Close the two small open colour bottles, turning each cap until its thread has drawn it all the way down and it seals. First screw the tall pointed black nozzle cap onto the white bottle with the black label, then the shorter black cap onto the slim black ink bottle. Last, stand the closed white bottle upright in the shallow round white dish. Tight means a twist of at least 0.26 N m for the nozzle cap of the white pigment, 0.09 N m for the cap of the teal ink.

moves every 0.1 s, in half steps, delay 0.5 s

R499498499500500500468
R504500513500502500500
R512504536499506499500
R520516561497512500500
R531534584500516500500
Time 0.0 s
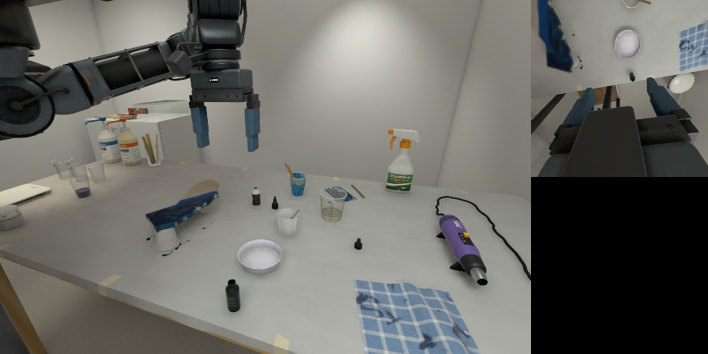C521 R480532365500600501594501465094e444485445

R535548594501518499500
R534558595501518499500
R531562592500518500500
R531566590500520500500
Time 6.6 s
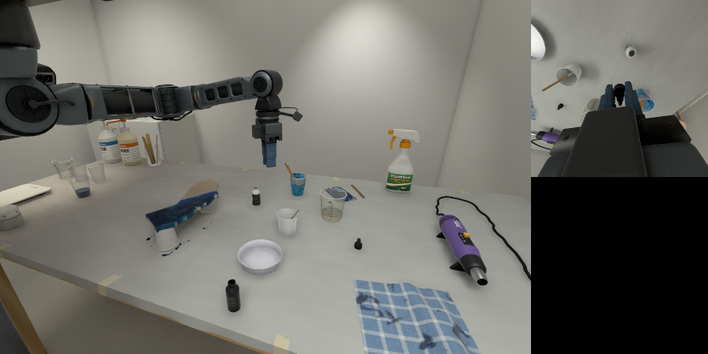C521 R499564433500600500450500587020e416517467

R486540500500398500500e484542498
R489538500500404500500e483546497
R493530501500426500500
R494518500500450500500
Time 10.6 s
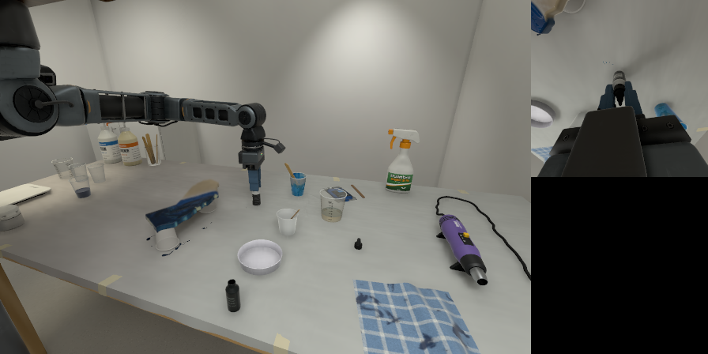C521 R488587438500600501540499592020e405521471

R497506497501600501500
R499506499501602501500
R499506499501600501500e504500499
R497506497500602500500
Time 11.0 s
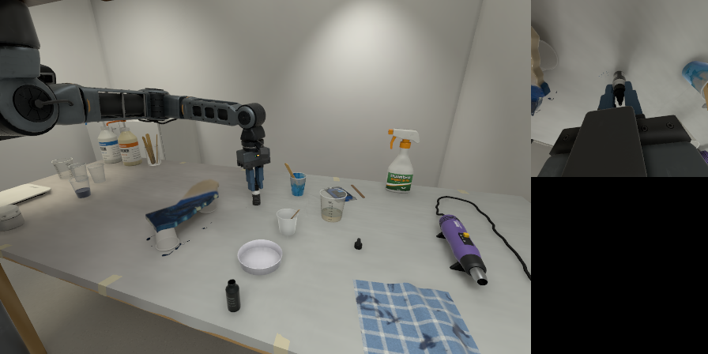C521 R488587438501600500593499538020e405519471

R499506499500602500500
R499506499501602501500
R499506499503600500500
R499506499501596499500
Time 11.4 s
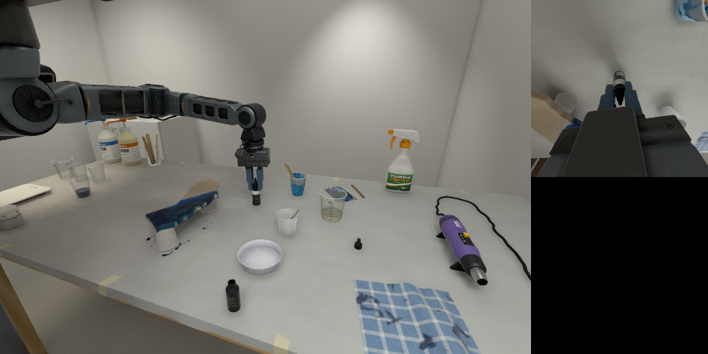C521 R488587438500600500593500463020e405517471

R499506499500578500500
R499504499500552500500
R499500499500526500500
R497496500500508500510
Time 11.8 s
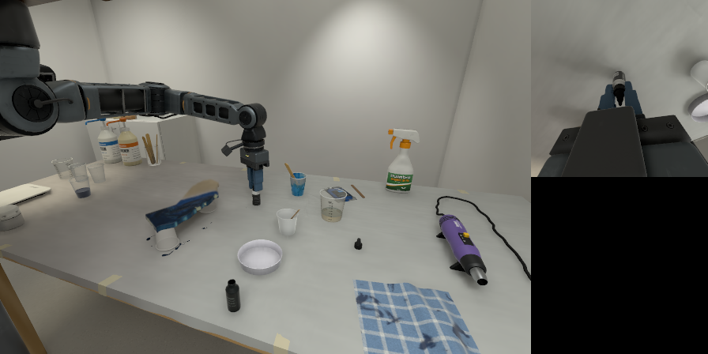C521 R488587438500600500541500409020e406514471

hold
R499496499
hold
R499496499500496500500
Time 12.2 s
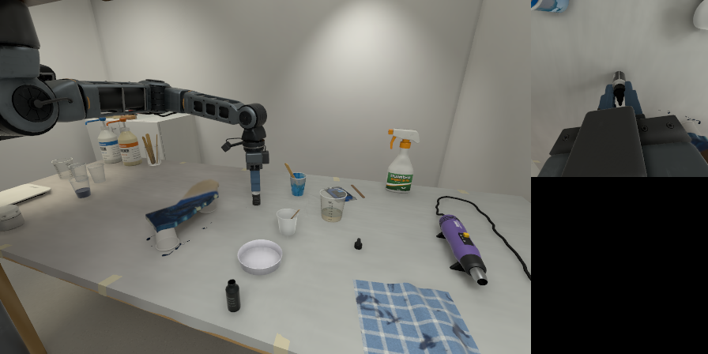C521 R488587438500600500500500400020e406513471

R499494499500478500500
R499490499500456500500
R499488499500436500500e496504501
R499488499500424500500e496506501
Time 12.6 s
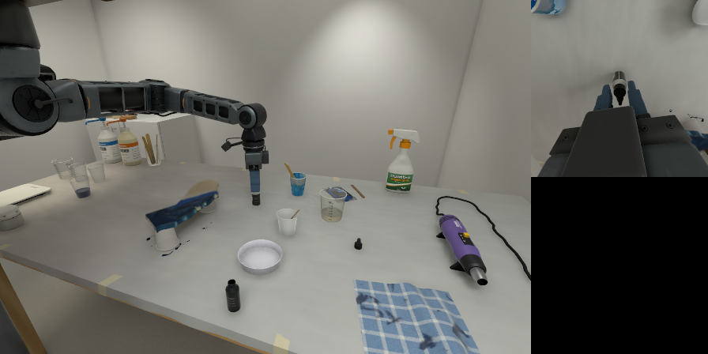C521 R488587438500600500500500400030e406513471

R500488497500418500500e500502500
R500486497499416501500e500500500
R499488499499416501500e501506499
R499492499500422500500
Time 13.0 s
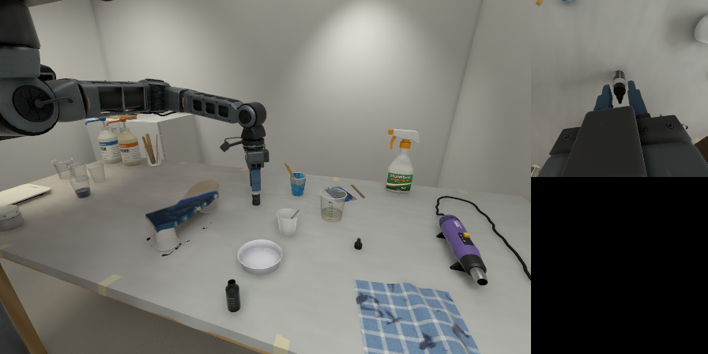C521 R488586438500600500530500405030e406513471

R500494497500434500500
R500496497500452500486
R499496499500476500500
R499498499
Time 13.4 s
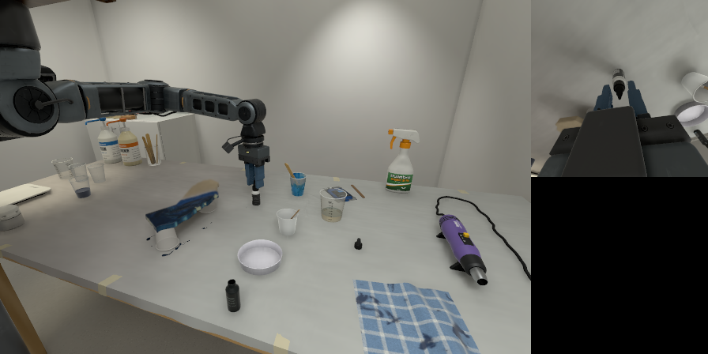C521 R488584438500600500581500441030e405514471

hold
R500498500500500500500
hold
R499498499
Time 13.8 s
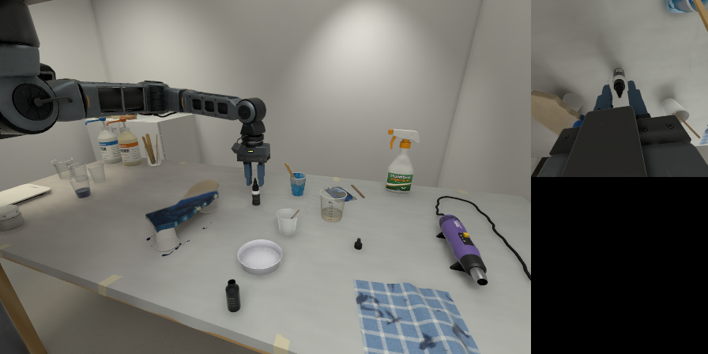C521 R488583438500600500597500475030e405514471

R500504497
R500512497
R499508499
R499506499
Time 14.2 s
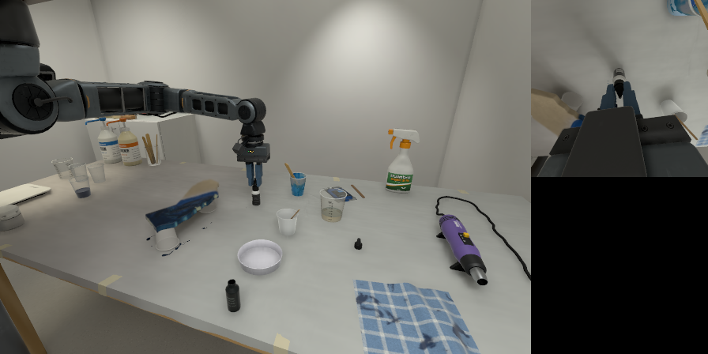C521 R488583438500600500597500475016e405514471

hold
hold
R497512497500516500483
R496520499500530500500
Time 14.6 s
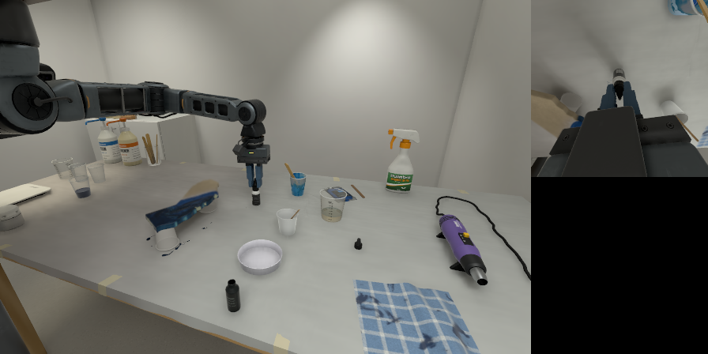C521 R488584438500600500597500475017e405515471

R494526497500536500500
R494534497500540500500
R494534497501560501500
R494534497500578503500
R494534497500588503500
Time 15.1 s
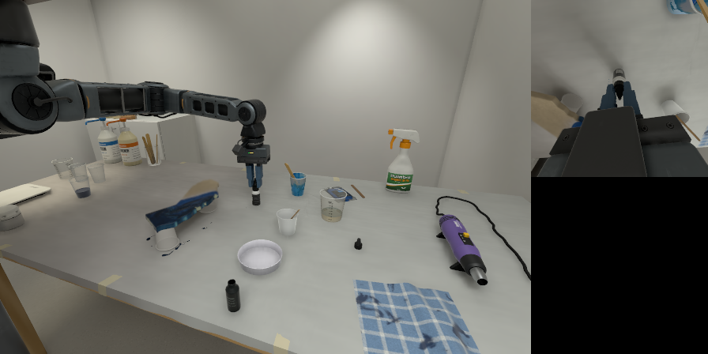C521 R488584438500600500594500467017e405514471

R494536497501586501500
R494538497501568501500
R494542497500550503500
R493548498500540503500e497532500
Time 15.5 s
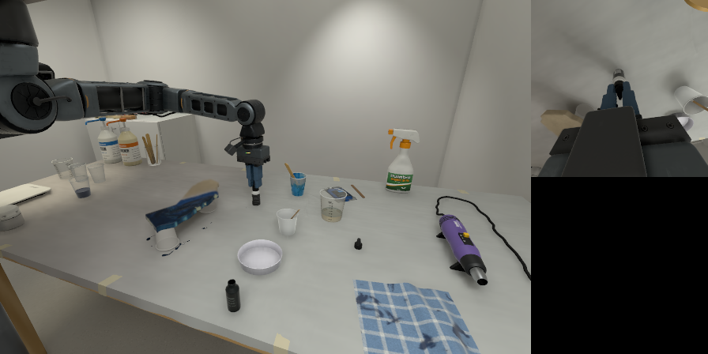C521 R488585438501600500575499434014e405513471

R492554497499538501500
R492554497500540503500
R501498499500496500500
hold
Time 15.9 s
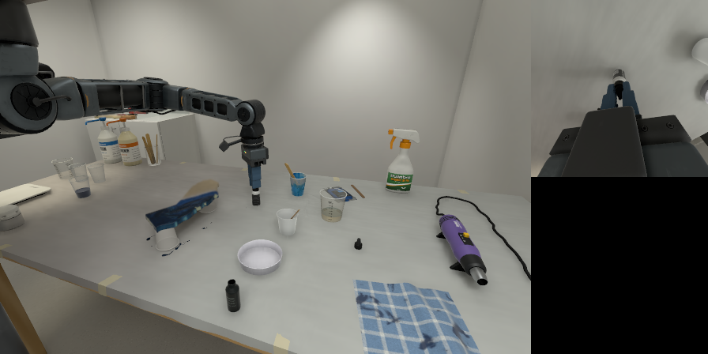C521 R488585438501600500529500404014e406511471

R501502499
hold
hold
R497496497500500503500
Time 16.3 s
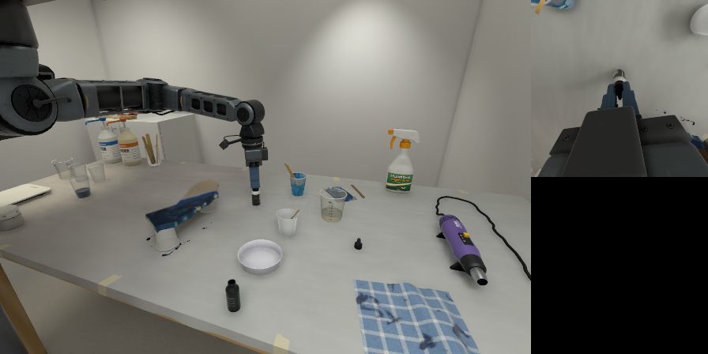C521 R488585438501600500506500400014e405512471

R497492497500500503510
R499492499500500503506
hold
hold
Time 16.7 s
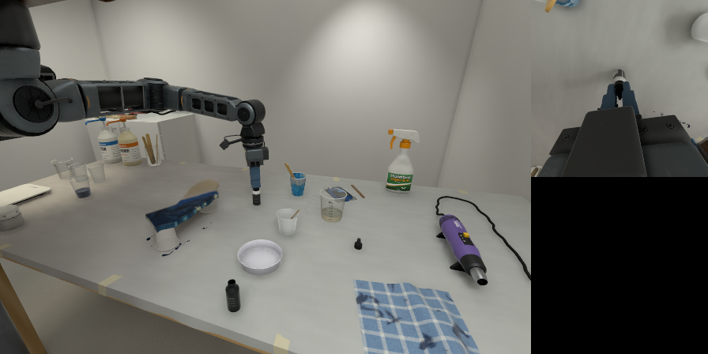C521 R488585438501600500514500401014e405512471

hold
hold
hold
hold
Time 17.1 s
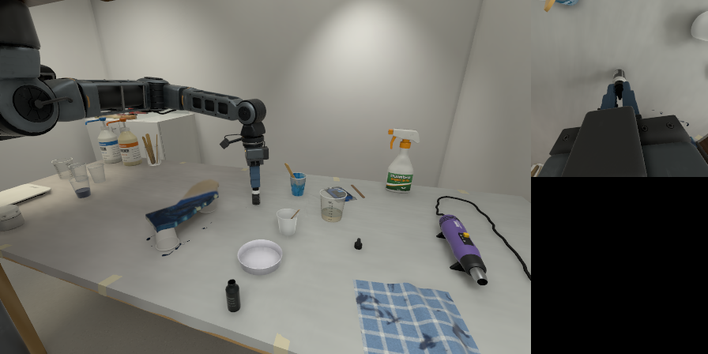C521 R488584438499600500514500401014e406511471

R499472499500480500540
R504446493500456500540
R527436471500430500540
R555440447500412500540
R573458429500404503540
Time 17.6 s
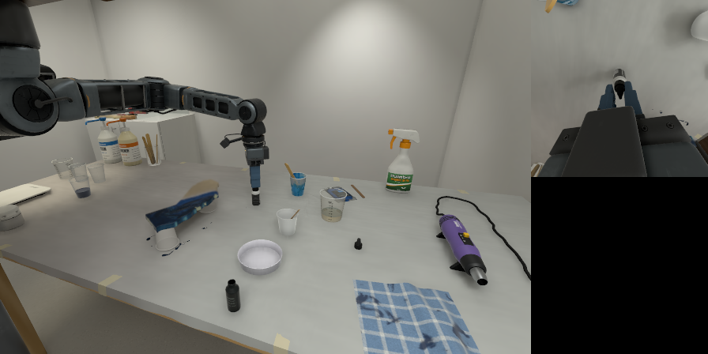C521 R488584438499600500514500401020e406511471

R582478421499402501533
R585494418500404500500e598504446
R585500418500402500500e596508441
R583506419500402500500e589508436
